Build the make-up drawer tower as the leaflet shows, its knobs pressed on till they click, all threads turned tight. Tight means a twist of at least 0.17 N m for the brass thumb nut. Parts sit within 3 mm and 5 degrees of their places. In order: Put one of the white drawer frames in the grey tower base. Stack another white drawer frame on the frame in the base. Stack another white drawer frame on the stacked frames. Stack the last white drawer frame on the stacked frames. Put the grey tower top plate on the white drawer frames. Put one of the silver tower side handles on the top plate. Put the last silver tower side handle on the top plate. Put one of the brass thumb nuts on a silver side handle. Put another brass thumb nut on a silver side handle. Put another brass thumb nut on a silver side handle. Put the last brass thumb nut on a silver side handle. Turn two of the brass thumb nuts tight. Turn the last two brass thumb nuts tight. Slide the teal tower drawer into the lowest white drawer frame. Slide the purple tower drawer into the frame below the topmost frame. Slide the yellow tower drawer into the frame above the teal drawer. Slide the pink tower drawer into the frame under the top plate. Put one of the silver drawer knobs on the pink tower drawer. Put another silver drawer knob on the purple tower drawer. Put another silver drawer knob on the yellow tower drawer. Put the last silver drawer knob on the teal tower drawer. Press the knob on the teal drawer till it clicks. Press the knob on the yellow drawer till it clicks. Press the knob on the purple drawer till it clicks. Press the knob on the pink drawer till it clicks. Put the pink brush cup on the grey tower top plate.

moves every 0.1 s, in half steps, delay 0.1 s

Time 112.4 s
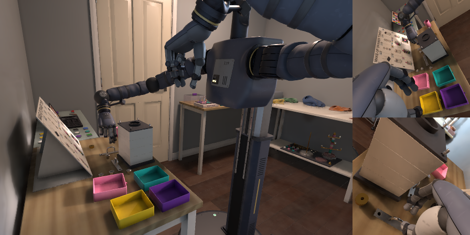C516 R424595473500600500551500414018t515530624i524563625m507563625r490541566l479540559e467532542 L507512371500600500571500429026t515474624i524433625m506433625r490460566l479461560e592493331

R497532498
R498520499
R498512499
hold
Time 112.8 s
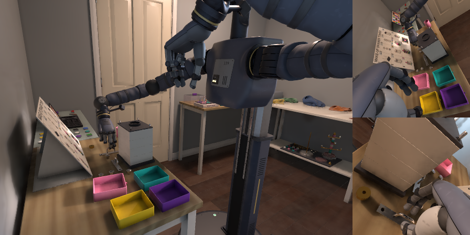C516 R423601473500600500551500414018t515530624i524563625m507563625r490541566l479540559e467535539 L507512371500600500571500429026t515474624i524433625m506433625r490460566l479461560e592493331

hold
hold
Rt500504500i500496500m500495500
hold
Ri500495500m500495500
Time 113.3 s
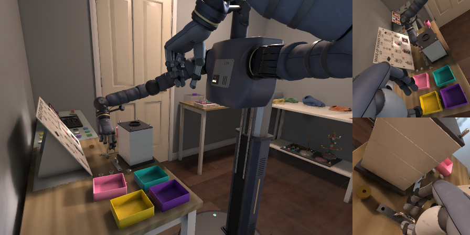C516 R423601473500600500551500414015t515532624i524561625m507561625r490541566l479540559e467535538 L507512371500600500571500429026t515474624i524433625m506433625r490460566l479461560e592493331

Rt500504500i500495500m500495500
Ri500495500m500495500
Rt500503500i500495500m500495500
Rt500504500i500495500m500495500
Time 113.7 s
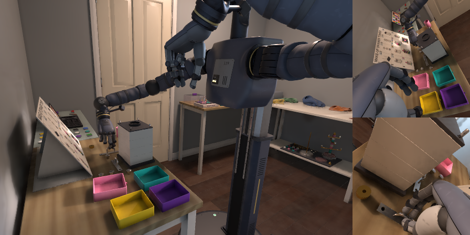C516 R423601473500600500551500414005t515536624i524555625m507555626r490541566l479540559e467535538 L507512371500600500571500429026t515474624i524433625m506433625r490460566l479461560e592493331

Rt500502499i500499499m500498499
Rt501509497i499497498m499496497r500500498l500500499
Rt501516494i498494497m499494496r500500497l500500497
Rt502517494i498493497m499493496
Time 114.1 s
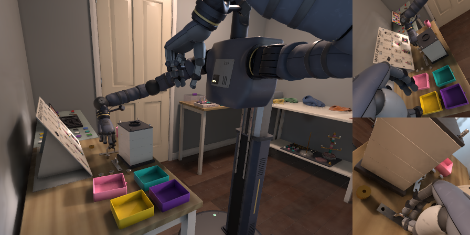C516 R423601473500600500551500414002t515537624i524554625m506553625r490541565l479540559e467535538 L507512371500600500571500429026t515474624i524433625m506433625r490460566l479461560e592493331

Ri498492497r500500497
Rr500500497l501501498
Rl501501498
Rr500500497l501501498
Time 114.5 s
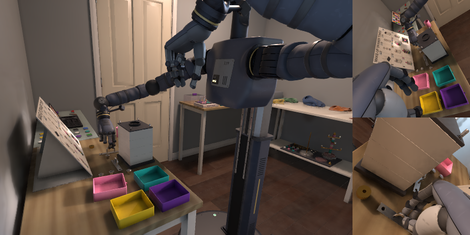C516 R423601473500600500551500414001t515538624i524554625m506553625r490541561l479540555e467535538 L507512371500600500571500429026t515474624i524433625m506433625r490460566l479461560e592493331

R500492500l500500498
R500478500r500501497l500500498
R500454500
R500430500l500501498e493468522
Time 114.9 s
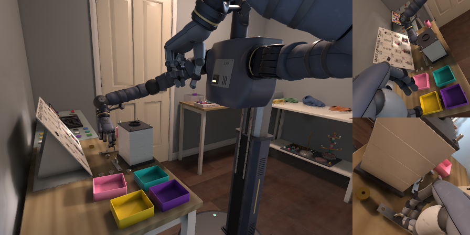C516 R423598473500600500551500414000t515538624i524554625m506553625r490541558l479541553e467534539 L507512371500600500571500429026t515474624i524433625m506433625r490460566l479461560e592493331

R500412500t501515494r499501498e490462522
R502404501e490458522
R506402499e492464519
R514406498501498498500e493466518
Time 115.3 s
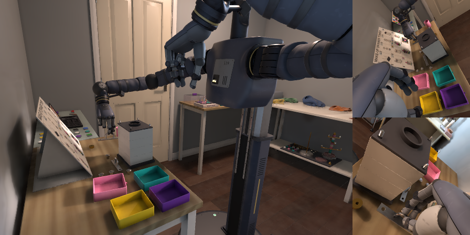C516 R423580473500600500551500414000t515538623i524554625m506553625r490542556l478542551e465527544 L507512371500600500571500429026t515474624i524433625m506433625r490460566l479461560e592493331

R525414497501496498500
R538422494501492498500
R552430493501490498500
R566438491501488498500
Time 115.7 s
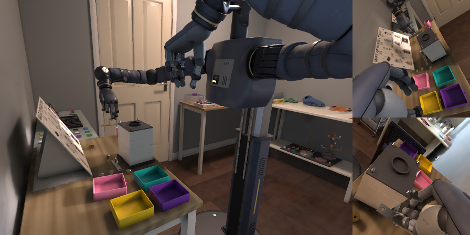C516 R429562472500600501555501416000t515538623i524554625m506553625r490542556l478542551e464521548 L507512371500600500571500429026t515474624i524433625m506433625r490460566l479461560e592493331

R576448492501486498500
R581454488501484498500
R566472491501486498500
R538500494
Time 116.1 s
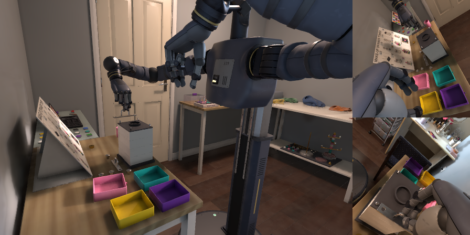C516 R445551470500600502563501422000t515538623i524554625m506553625r490542556l478542551e465518552 L507512371500600500571500429026t515474624i524433625m506433625r490460566l479461560e592493331

R514516498
hold
hold
hold
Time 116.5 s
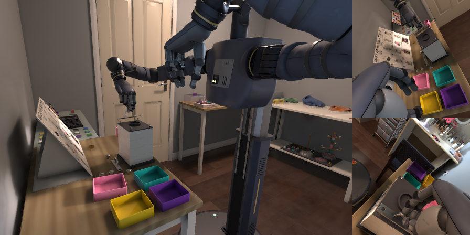C516 R448553469501600502564501424000t515538623i524554625m506553625r490542556l478542551e466519552 L507512371500600500571500429026t515474624i524433625m506433625r490460566l479461560e592493331

R500500500
hold
R500502500
R500504500498500499500
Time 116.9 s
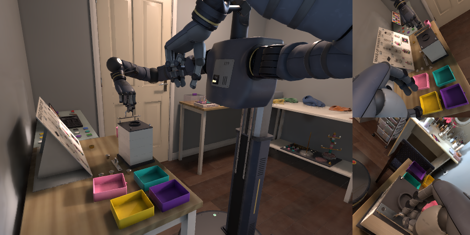C516 R448553469501600502564501424000t515538623i524554625m506553625r490542556l478542551e466519552 L507512371500600500571500429026t515474624i524433625m506433625r490460566l479461560e592493331

R499506502
R499506502
R500510503500502500500
R502514501
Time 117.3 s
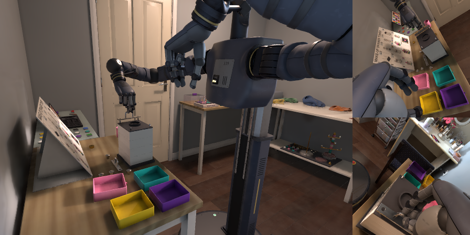C516 R448554469501600501564500423000t515538623i524554625m506553625r490542556l478542551e466519552 L507512371500600500571500429026t515474624i524433625m506433625r490460566l479461560e592493331

R500518500
R500516500
R500512500e500498500
R500508500e500496503
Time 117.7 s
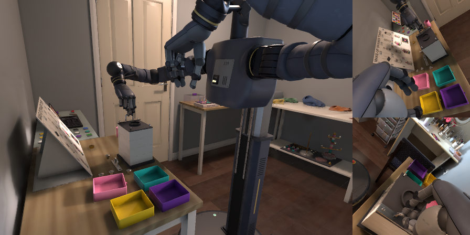C516 R448558470501600501564500423000t515538623i524554625m506553625r490542556l478542551e467521553 L507512371500600500571500429026t515474624i524433625m506433625r490460566l479461560e592493331

hold
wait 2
Rt501511497i499494498m500494498r500501500
Rt500504499i500498499m500498499
Rt500499500i500501500m500501500r500499500
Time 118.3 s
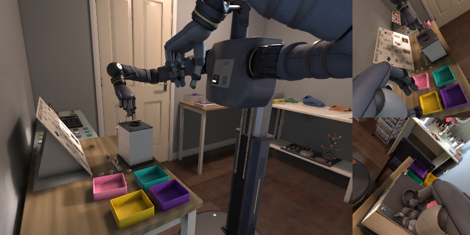C516 R448559470501600501564500423001t515538624i524554625m506553625r490542556l478542551e467520553 L507512371500600500571500429026t515474624i524433625m506433625r490460566l479461560e592493331

Rt500498500i500503500m500502500r500499500
Rt500497500i500504500m500504500
Rt500497500i500504500m500504500
Rt500495500i500505500m500507500r500499504l500500503
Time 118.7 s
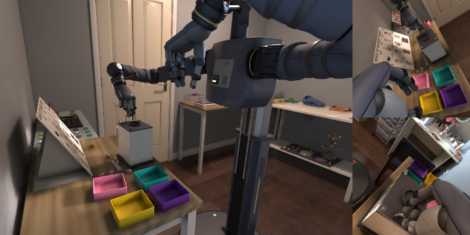C516 R448559470501600501564500423006t515535624i524556625m507555625r490541556l478542551e467520553 L507512371500600500571500429026t515474624i524433625m506433625r490460566l479461560e592493331

Rt500498500i500504500l500499503
Rt500499500r500499507l501498506
Rl501498504
R500496500t500499500i500502500m500501500r500500504l500500503
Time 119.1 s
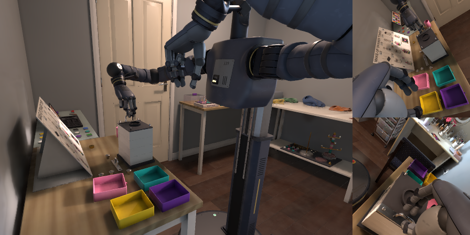C516 R448559470501600501564500423015t515532624i524561625m507562625r490540561l478540555e467520553 L507512371500600500571500429026t515474624i524433625m506433625r490460566l479461560e592493331

R499480494500504500500r500500502l500500502
R496464489503510500500r500500502l500500502
R490474477506520499500
R486496466510530497500
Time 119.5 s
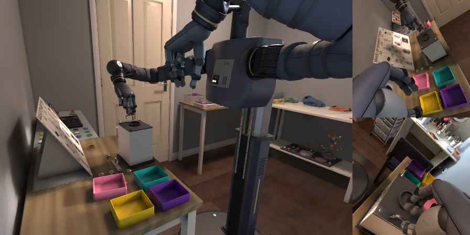C516 R448555469502600502561501421017t515531624i524563625m507563625r490540565l478540559e466519552 L507512371500600500571500429026t515474624i524433625m506433625r490460566l479461560e592493331

R486508460511536499500
R484508459513536500500
R483508461513536500500
R483508461511536499500
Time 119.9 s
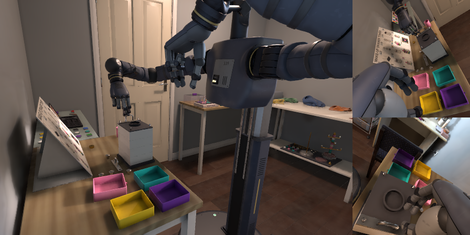C516 R445555461504599510541507409017t515531624i524563625m507563625r490540566l478539559e463519547 L507512371500600500571500429026t515474624i524433625m506433625r490460566l479461560e592493331

R484508462511536499500
R484510462511536499500
R484512462513536500500
R483512463512534502500
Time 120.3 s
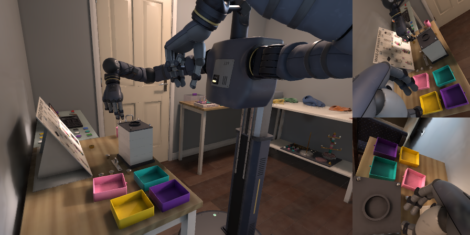C516 R441557453509598517515515402017t515531624i524563625m507563625r490540566l478539559e461519540 L507512371500600500571500429026t515474624i524433625m506433625r490460566l479461560e592493331

R486516466510534500500e489490468
R488522470511536499500e492494471
R489528476513536500500
R491536480513536500500
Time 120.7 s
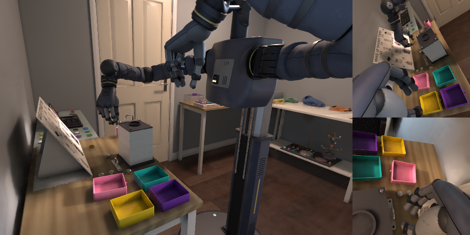C516 R438560446515596522490524403017t515531624i524563625m507563625r490540566l478539559e459517533 L507512371500600500571500429026t515474624i524433625m506433625r490460566l479461560e592493331

R491542483511536499500
R494546485511536499500
R493548487513536500500
R492546488513534500500
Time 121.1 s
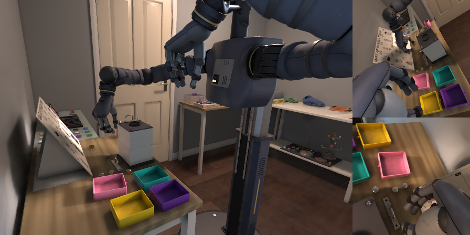C516 R437569442522594526466533412017t515531624i524563625m507563625r490540566l478539559e458520527 L507512371500600500571500429026t515474624i524433625m506433625r490460566l479461560e592493331

R494548488511534499500
R494548488510536500500
R494548488513536500500
R492546488513534500500
